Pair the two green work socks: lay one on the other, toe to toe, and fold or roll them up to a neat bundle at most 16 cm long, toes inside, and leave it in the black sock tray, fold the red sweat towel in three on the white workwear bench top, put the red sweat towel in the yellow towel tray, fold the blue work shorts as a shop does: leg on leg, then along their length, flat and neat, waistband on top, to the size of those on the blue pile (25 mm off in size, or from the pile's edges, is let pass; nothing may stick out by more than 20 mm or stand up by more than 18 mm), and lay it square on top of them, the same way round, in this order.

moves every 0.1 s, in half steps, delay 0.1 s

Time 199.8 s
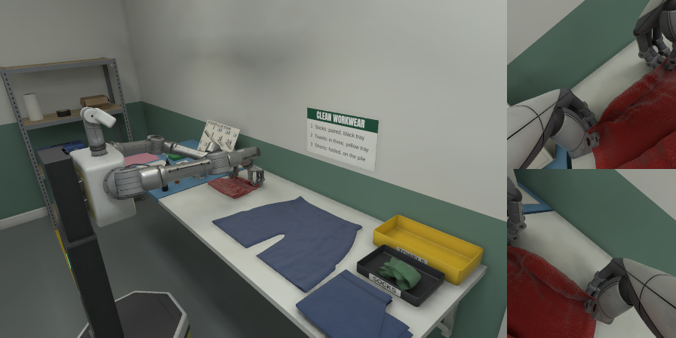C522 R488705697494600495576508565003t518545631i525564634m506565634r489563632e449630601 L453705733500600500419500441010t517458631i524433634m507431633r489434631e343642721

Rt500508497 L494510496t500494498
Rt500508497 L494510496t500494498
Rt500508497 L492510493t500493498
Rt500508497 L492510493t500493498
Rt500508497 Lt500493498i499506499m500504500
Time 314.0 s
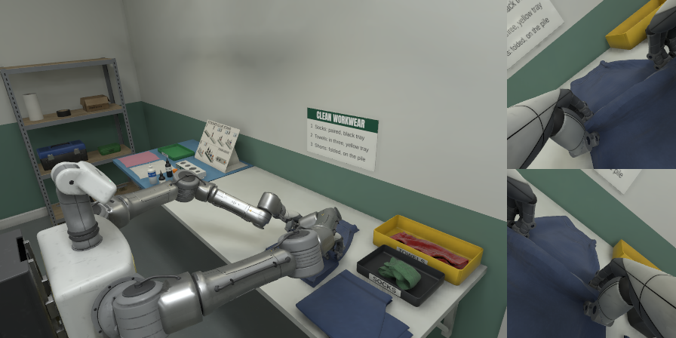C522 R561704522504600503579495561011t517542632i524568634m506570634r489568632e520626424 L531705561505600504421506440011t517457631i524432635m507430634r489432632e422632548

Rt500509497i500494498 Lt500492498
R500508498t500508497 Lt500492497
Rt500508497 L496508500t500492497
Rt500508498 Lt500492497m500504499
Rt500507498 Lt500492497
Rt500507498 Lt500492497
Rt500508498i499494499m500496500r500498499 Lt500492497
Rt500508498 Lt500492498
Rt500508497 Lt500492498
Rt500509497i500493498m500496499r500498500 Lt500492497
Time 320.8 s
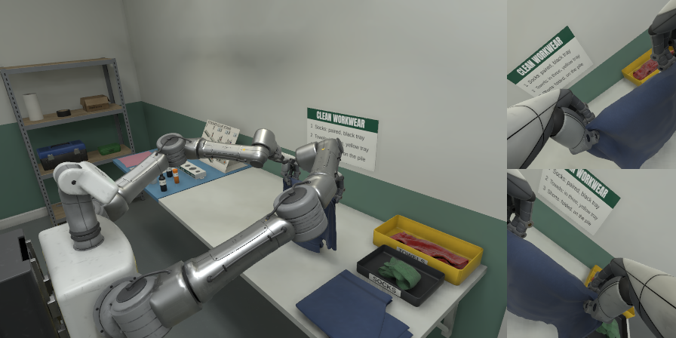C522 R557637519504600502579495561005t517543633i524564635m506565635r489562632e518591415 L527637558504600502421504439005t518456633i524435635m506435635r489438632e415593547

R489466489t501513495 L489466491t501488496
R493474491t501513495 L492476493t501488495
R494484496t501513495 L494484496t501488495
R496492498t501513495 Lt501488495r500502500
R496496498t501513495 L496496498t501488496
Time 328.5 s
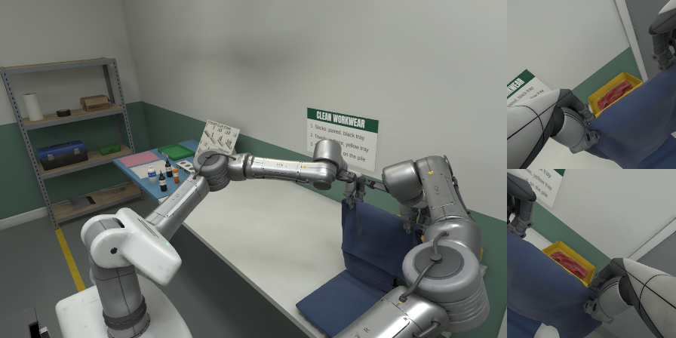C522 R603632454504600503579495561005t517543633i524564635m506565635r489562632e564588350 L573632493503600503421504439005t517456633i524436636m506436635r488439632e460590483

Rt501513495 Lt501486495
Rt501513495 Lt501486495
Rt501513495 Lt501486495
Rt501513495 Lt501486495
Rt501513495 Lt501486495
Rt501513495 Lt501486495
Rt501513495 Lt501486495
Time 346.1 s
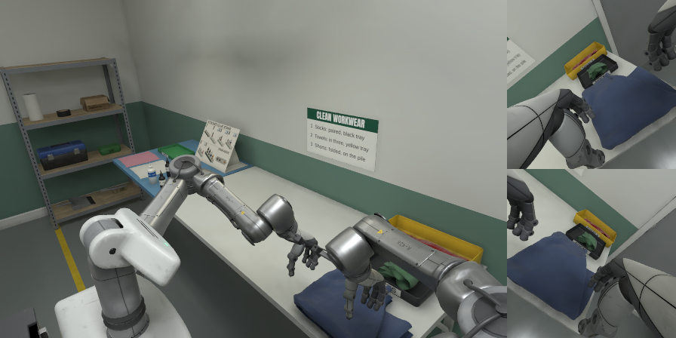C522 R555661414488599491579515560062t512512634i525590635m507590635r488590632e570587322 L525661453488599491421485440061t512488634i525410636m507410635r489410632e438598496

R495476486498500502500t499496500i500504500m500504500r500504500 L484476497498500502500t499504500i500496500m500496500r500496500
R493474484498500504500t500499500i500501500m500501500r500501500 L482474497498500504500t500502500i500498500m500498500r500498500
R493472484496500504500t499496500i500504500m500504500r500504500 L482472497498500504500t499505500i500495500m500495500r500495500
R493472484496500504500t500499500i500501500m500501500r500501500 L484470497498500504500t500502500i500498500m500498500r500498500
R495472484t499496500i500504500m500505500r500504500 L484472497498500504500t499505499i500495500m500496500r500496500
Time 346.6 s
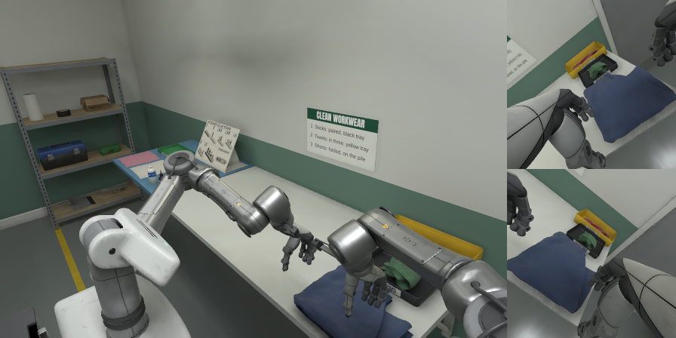C522 R554655410486598489578518560070t512508634i525594635m507594635r488595632e569584319 L521655453486598489422482440071t511493634i525405636m507405635r489405632e435594496

R493474484498500504500t500499500i500501500m500501500r500501500 L482472499498500504500t500503499i500498500
R493474484498500504500t499496500i500504500m500504500r500504499 L482472497t499505500i500495500m500495500r500495500
R493472486498500504500t500499500i500501500m500501500r500501499 L482472497498500504500t500501500i500499500m500499500r500499500
R493472486498500504500t499496500i500504500m500505500r500504500 L484472497498500504500t499504500i500496500m500496500r500496500
R493472484t500498500i500501500m500502500r501501500e495486490 L484472497498500504500t500502500i499498500m499498500r500498500e488480495
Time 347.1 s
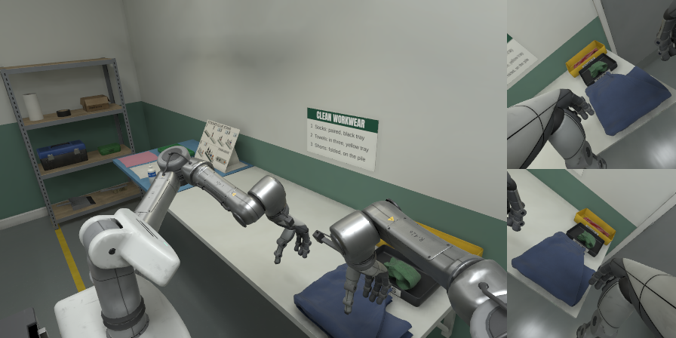C522 R552648406483598487577522560077t511505634i525598635m507598635r488598631e569582315 L516648452483598487422478441080t511497634i525401636m507401635r489400632e431590495

R495476486498500502500t499495500i500504500m500504500r501505500 L484474497t499505500i499495500m499495500r500495500
R495478488498500502500t500498500i500502500m500501500r500502500 L486478497498500502500t500501500i500499500m500498500r500499499
R495484490498500502500t499496500i500505500m500504500r500505500 L490484497498500502500t499504500i500496500m500496500r500496499
R496490494498500502500t499494500i500507500m500507500r500506500 L494490500t499506500i500494500m500494500r500494500
Rt499491500i500509500m500510500r500509500 Lt499509499i500491499m500491500r500492500
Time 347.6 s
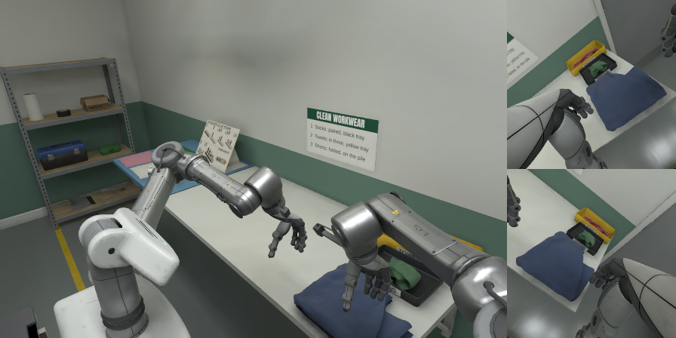C522 R551643403481597486577524559090t510498634i525604635m507604635r489605631e567580312 L514643452481597486423476441094t510504634i525394636m506395635r489394631e428586495

Rt499492499i499504500m500509500r500508500 Lm500493500r500493500
Ri499504499r500506500
R498498498
Rr500501500
L498498498
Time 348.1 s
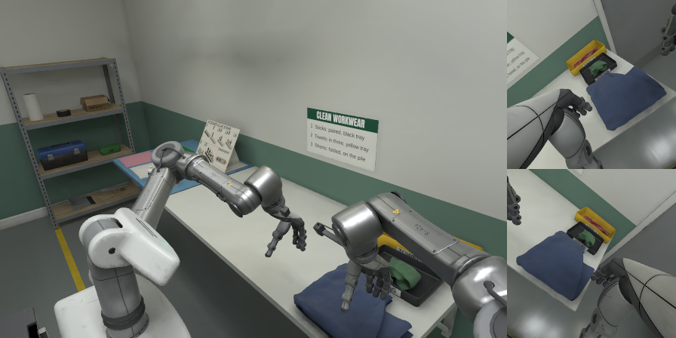C522 R552643403481597485577524559104t509490633i524612635m507612635r489613631e567580312 L514643452481597486423476441104t509510633i525388635m506388635r489387631e428586495

hold
hold
hold
hold
hold
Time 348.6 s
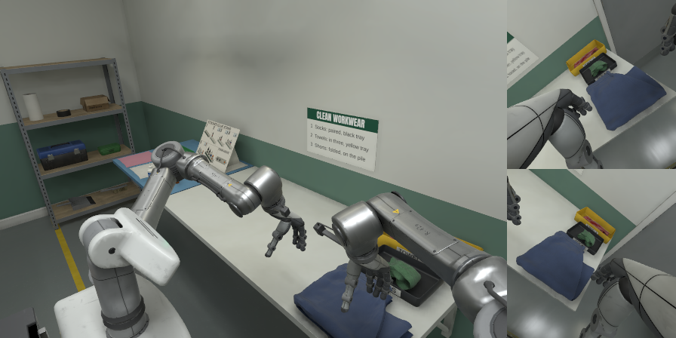C522 R552643403481597485577524559104t509490633i524612635m507612635r489613631e567580312 L514643452481597486423476441104t509510633i525388635m506388635r489387631e428586494

hold
hold
hold
hold
hold
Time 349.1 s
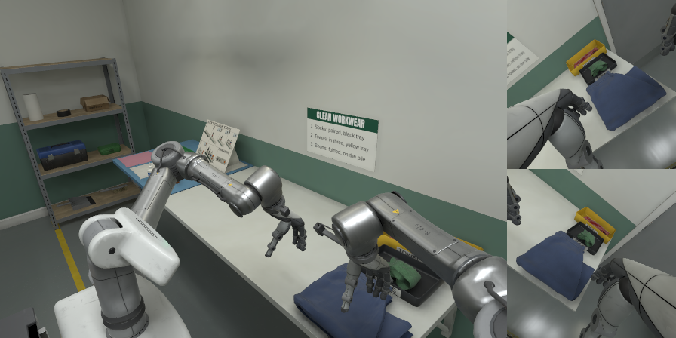C522 R552643403481597485577524559104t509490633i524612635m507612635r489613631e567580312 L514643452481597486423476441104t509510633i525388635m506388635r489387631e428586494

done
